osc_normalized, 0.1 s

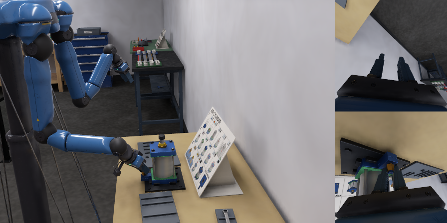R 462 -169 58, 44 47 -76, -72 69 0, 18. L 382 467 335, 39 34 -86, -64 77 0, 37. Base. Camera 505 -1656 843, 5 95 -32, 100 -6 -3

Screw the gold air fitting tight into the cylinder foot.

[-0.001, -0.001, 0.000, 0.004, 0.002, -0.215, 0.69, 0.000, 0.000, 0.000, 0.000, 0.000, 0.000, 0.22, 0.000, 0.000, 0.000]
